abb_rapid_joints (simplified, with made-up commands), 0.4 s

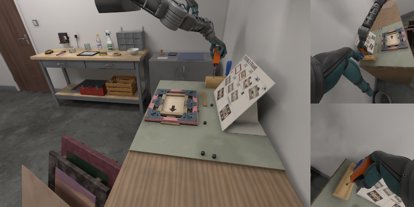R joints 57 -4 -86 61 20 -68 78, 574 125 1074, 1 0 -100, 100 -1 1, 36, tips 15 21 124, 24 71 125, 7 72 125, -10 42 56. L joints 61 105 -71 121 119 -51 -50, 381 401 1294, 0 0 -100, -57 82 0, 96, tips 15 13 123, 24 -104 125, 7 -107 125, -10 -40 66. Torso joints 649. Base. Camera 399 -1039 1392, -19 83 -52, 98 20 -5
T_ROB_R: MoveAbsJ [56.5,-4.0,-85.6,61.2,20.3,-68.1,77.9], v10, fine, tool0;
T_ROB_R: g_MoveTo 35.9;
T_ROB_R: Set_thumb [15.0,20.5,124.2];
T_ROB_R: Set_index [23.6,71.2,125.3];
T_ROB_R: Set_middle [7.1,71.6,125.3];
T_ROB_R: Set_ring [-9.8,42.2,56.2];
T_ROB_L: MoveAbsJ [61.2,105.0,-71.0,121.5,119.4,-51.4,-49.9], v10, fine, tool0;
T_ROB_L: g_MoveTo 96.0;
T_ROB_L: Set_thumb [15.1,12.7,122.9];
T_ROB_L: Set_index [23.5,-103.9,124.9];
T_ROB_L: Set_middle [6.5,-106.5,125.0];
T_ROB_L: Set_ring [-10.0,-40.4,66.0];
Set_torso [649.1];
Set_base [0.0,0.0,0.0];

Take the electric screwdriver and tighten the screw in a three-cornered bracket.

T_ROB_R: MoveAbsJ [58.9,-3.2,-86.7,63.5,23.0,-69.8,78.4], v50, fine, tool0;
T_ROB_R: g_MoveTo 21.1;
T_ROB_R: Set_thumb [17.5,53.4,113.3];
T_ROB_R: Set_index [21.5,52.8,120.3];
T_ROB_R: Set_middle [6.1,54.0,119.0];
T_ROB_R: Set_ring [-9.8,42.2,55.9];
T_ROB_L: MoveAbsJ [61.2,105.0,-70.9,121.5,119.4,-51.5,-49.8], v10, fine, tool0;
T_ROB_L: Set_thumb [14.9,12.7,123.0];
T_ROB_L: Set_index [23.3,-105.6,123.8];
T_ROB_L: Set_middle [6.7,-106.6,124.9];
T_ROB_L: Set_ring [-9.9,-40.5,65.9];
